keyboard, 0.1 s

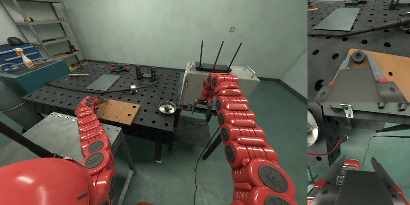R 316 524 486, 0 100 0, 97 0 -26, 80. L -458 596 720, -4 57 82, 100 0 5, 48. Camera 631, 0 65 76, 100 0 0

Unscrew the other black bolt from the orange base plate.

-
